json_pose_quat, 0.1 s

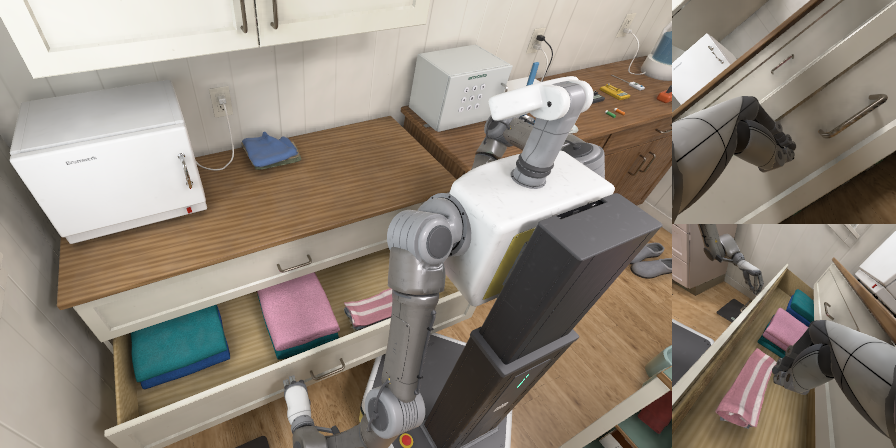R 322 9 308, 1 3 -100, 10 99 3, 0, tips 17 43 134, 25 53 135, 7 54 135, -11 55 131. L 155 500 114, 63 -7 -77, -77 8 -63, 0, tips 17 -43 134, 26 -53 135, 6 -54 135, -11 -55 131. Base. Camera -358 633 1375, 63 -31 -71, -42 -91 3
{"right": {"position": [0.322, 0.009, 0.308], "rotation": [0.002, 0.052, 0.999, 0.016], "gripper": 0.000, "thumb": [0.017, 0.043, 0.134], "index": [0.025, 0.053, 0.135], "middle": [0.007, 0.054, 0.135], "ring": [-0.011, 0.055, 0.131]}, "left": {"position": [0.155, 0.500, 0.114], "rotation": [0.224, -0.631, 0.699, -0.250], "gripper": 0.000, "thumb": [0.017, -0.043, 0.134], "index": [0.026, -0.053, 0.135], "middle": [0.006, -0.054, 0.135], "ring": [-0.011, -0.055, 0.131]}, "base": [0.000, 0.000, 0.000]}

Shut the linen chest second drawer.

{"right": {"thumb": [0.018, 0.046, 0.133], "index": [0.026, 0.056, 0.135]}, "left": {"position": [0.160, 0.499, 0.112], "rotation": [0.228, -0.636, 0.693, -0.252], "thumb": [0.018, -0.046, 0.133], "index": [0.026, -0.056, 0.135]}}
